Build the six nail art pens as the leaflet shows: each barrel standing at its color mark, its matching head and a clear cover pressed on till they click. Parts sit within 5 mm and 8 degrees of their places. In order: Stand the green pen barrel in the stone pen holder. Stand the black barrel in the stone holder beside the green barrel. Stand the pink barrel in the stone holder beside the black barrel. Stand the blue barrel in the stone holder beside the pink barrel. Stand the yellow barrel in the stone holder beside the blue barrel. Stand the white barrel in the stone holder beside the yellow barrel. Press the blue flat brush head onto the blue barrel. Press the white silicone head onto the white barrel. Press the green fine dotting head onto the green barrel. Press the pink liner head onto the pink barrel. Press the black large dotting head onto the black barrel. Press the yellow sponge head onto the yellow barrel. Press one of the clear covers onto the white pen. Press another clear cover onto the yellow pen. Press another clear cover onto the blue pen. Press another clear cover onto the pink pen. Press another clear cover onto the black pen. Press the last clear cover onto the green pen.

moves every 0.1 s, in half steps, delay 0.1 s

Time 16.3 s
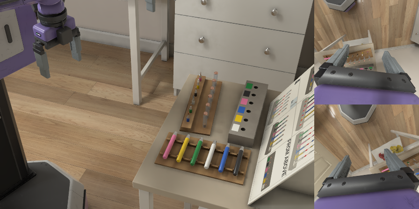C539 R437661481500600500566500575094e373603428 L504652552500600500566500575094e424582532

hold
B504500502
B515500507
B530500514
B545501521
B555501527
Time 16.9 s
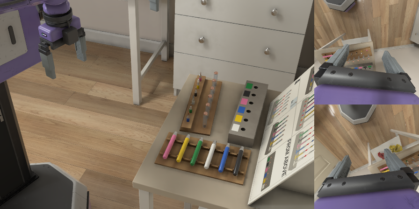C539 R443661479501600500564500577094e379603425 L509652552501600500564500577094e428582530

L506504497 B562502529
B564502530
B561502529
B554501524
B544501519
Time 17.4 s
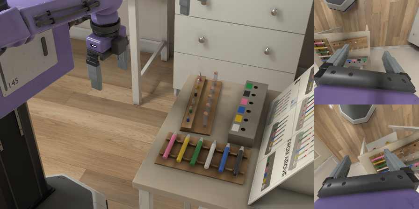C539 R476662467500600500555500583094e418603406 L532652547500600500555500583094e455582516

B530500514
L496496502 B514500507
hold
hold
hold
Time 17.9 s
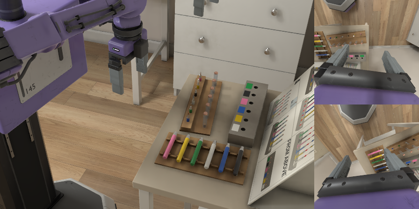C539 R483661465500600500553500585094e427603402 L538652546500600500553500585094e462582513

hold
hold
hold
hold
hold
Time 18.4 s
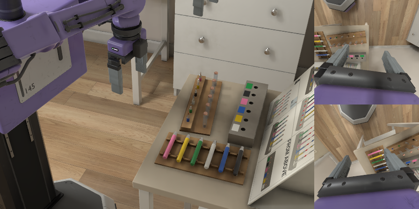C539 R482661465500600500553500585094e427603402 L538652546500600500553500585094e462582514

L500502498
L504508492500496502500
L507516484498490504500e510498510
L511524476498484508500e517496519
L513534464496478510500e521496527
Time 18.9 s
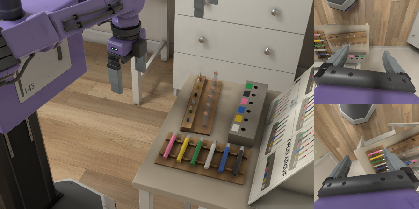C539 R482661465500600500553500585094e427603402 L538654544499600499550501586094e462582514

L516542453496474512500e529498531
L518548439494468514500e533498537
L518550427494464514500e537498543
L517550413492458514500e540500547
L515548398491454516500e542502553
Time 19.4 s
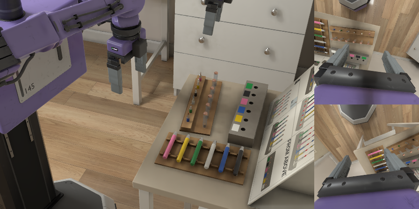C539 R482661465500600500553500585094e427603402 L542663532489599495530508595094e468581520

L514540384489450516500e546506558
L510530374487446516500e548510564
L507518364483444517500e546512566
L497508362483442519500e550518570
L487502361483444523500e552524572
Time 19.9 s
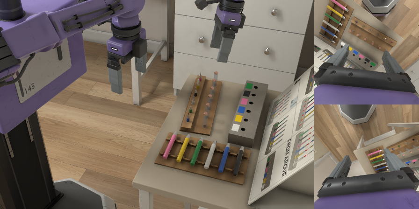C539 R482661465500600500553500585094e427603402 L544671504481596479485518597094e480583535

L472500369487444530500e556534572
L464496379489448532500e558542572
L460488393491450534500e558548572
L461478407491450532500e556552572
L465470421491452532500e552558572
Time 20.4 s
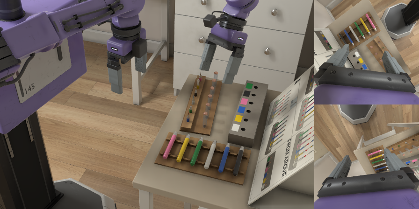C539 R482661465500600500553500585094e427603402 L538670480472589465449517584094e490590547

L468468437493454530500e546562568
L474468451493458528500e542564563
L481470465495462526500e534562557
L489470478495466522500e528558553
L494472488495468518500e522554547
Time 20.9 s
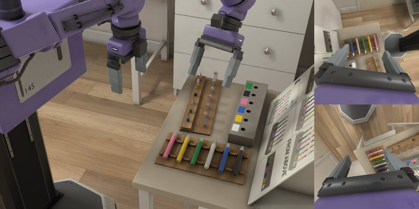C539 R482661465500600500553500585094e427603402 L532663468468581451422507562094e500602560

L498474494496472514500e515546541
L502478496496476510500e511538532
L504482498498482508500e507528522
L504488498
hold
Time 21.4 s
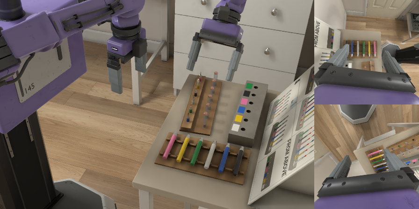C539 R482661465500600500553500585094e427603402 L532658467471577443411500546094e503612568

L500498500500498500500
hold
hold
hold
R475500467 L496534492500498500460
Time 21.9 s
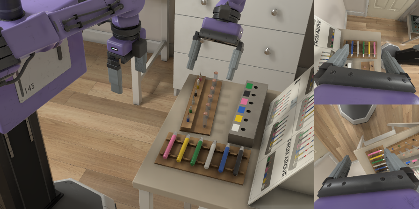C539 R482661465500600500553500585094e427603402 L532658467471577443411500545094e503612569

R448500436 L492570486500494500460
R427500407 L489602480500492502460
R421498401 L489608478498490500471e518528495
R421500401 L491610480498490500500e520530493
R423500405 L493610484498490500500e520532489
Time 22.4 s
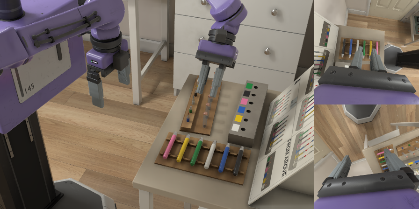C539 R471661450501600501553499585094e416603390 L531675463473577441409500541024e505615568

R423500405 L492610486500490500500e521530483
R425500409 L492604486500490500500
R446498436 L494574490
R471500467
hold
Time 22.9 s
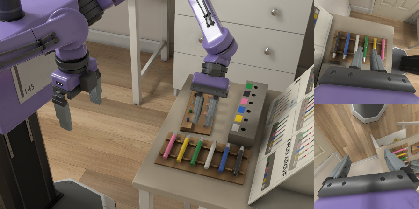C539 R456661432501600501553499585094e394608377 L529695460477576440406499535024e510621565

L502502504
hold
L498506496
L491532476500498498500
L483564457500496498500
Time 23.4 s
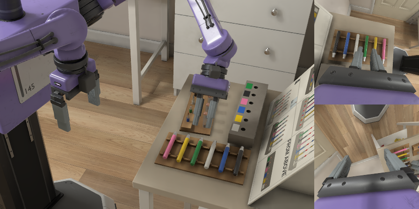C539 R456661432500600500553500585094e393608377 L529697460477576439406500535024e510622564

L483574461
L491564478
L496546494500498500500
L498536502
L500530502
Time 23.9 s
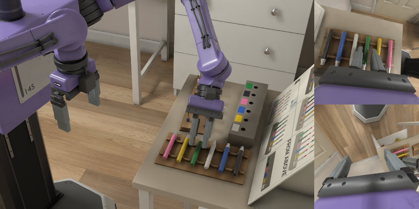C539 R456662432500600500553500585094e393608377 L527709455479577439406500533024e514625557

L500528500e506516498
Le504512502
L500508500
hold
L500500500500500500475
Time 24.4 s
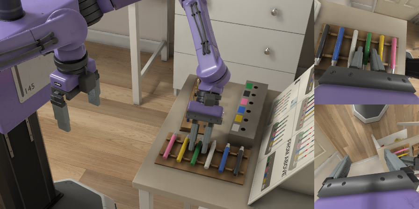C539 R456662432500600500553500585094e393608377 L527714455479577439406500533024e515628556

hold
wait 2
L500498500
L500482500
L502464504502502498500
L511456518506508488500
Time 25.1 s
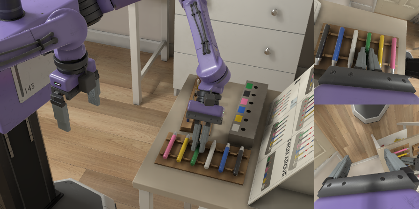C539 R456662432500600500553500585094e393608377 L527713455479577439406500533010e515628556

L523464535515516478500
L532474549519522471500
L538482555523524467500e482460505
L540484557523524467500
L542486557523524465500
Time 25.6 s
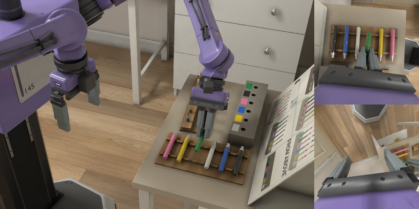C539 R456662432500600500553500585094e393608377 L532706462485584449411511544010e511619558

L542486557523524467500
L542486557523526465500
L542486557523526467500e482472507
L542486557523526465500e482474511
L544486558523524467500
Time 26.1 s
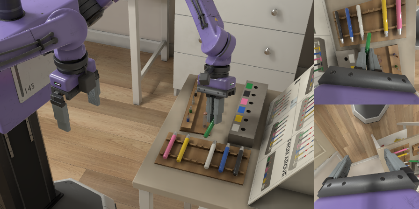C539 R456662432500600500553500585094e393608377 L541703474500594465425523562010e507612559

L544486558521524467500
L544486558521524467500
L544486558523524467500
L544484556523524465500e480478511
L544484556523524465500
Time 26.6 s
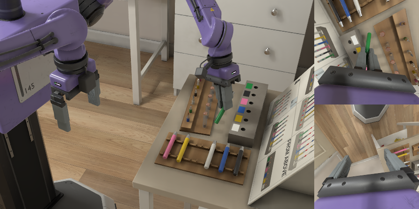C539 R456662432500600500553500585094e393608377 L550700486518596478444529578010e503607562

L544484556521524467500
L544484556521524467500
L544484556523524467500e481488515
L544484554523524467500
L544484554523524467500
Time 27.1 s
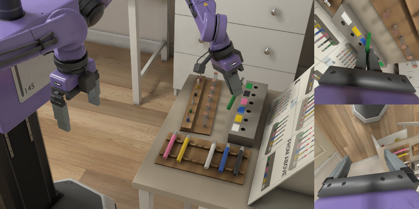C539 R456662432500600500553500585094e393608377 L561696500541590489469525592010e498603566

L544484554521524467500
L546484554521524467500e485498524
L546484552521524467500e489506530
L546484552521524467500
L546484550521524465500
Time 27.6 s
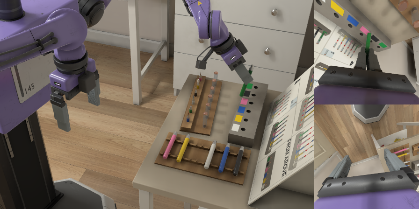C539 R456661432500600500553500585094e393608377 L570693510559580493490516598010e495603570

L546486548521524465500
L545490544521522467500
L533494531515514476500
hold
hold
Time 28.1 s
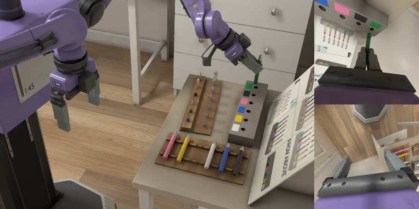C539 R456661432500600500553500585094e393608377 L579690520575565492509501600010e494607577

hold
hold
L498516498
L498530498
L498538498
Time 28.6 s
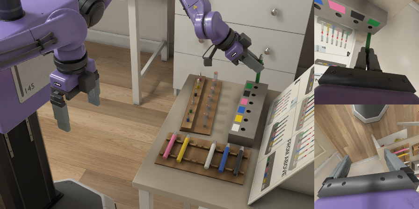C539 R456661432500600500553500585094e393608377 L580691520576564493509500600010e494608578

L500530500
L498520500
hold
hold
hold
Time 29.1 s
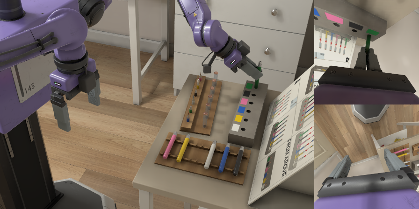C539 R456661432500600500553500585094e393608377 L579697520576564493509500600010e497612578

L500512500
L500526500
L500532500
L500528500
L500516500
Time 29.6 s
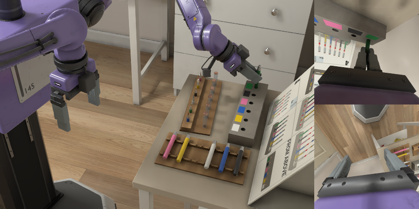C539 R456662432500600500553500585094e393608377 L580701520576564493509500600010e499615578

L500508500500500500511
hold
hold
hold
L496498500
